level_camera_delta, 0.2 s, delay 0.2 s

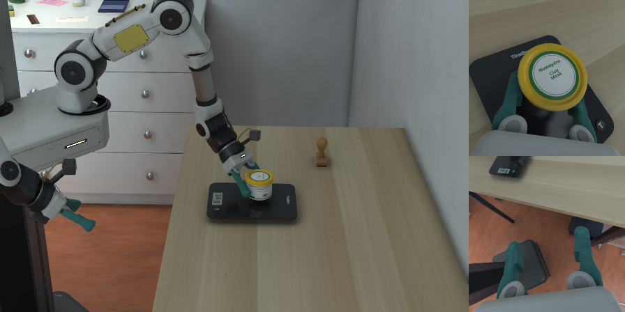R -304 786 1273, 65 66 37, 49 0 -87, 72. L 56 907 1606, 57 62 -53, -68 0 -74, 61. Camera 962, 0 46 89, 100 0 0

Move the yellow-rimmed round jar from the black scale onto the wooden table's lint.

R499500500500500500500 L500489495500500500488
